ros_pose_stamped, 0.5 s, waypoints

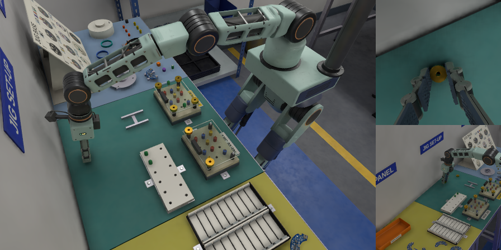R 782 -65 25, 20 -3 -98, -18 -98 -1, 26. Base. Camera 724 527 756, -32 -56 -77, -87 49 0
pose: {position: {x: 0.7819, y: -0.0652, z: 0.0253}, orientation: {x: 0.991, y: -0.090, z: 0.103, w: 0.006}}
gripper: {position: 0.0257}
base: {forward: 0.0000, left: 0.0000, turn_left: 0.000}

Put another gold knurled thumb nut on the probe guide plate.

pose: {position: {x: 0.7733, y: -0.0623, z: 0.1007}, orientation: {x: 0.992, y: -0.068, z: 0.103, w: 0.007}}
gripper: {position: 0.0001}
base: {forward: -0.0001, left: -0.0001, turn_left: 0.000}
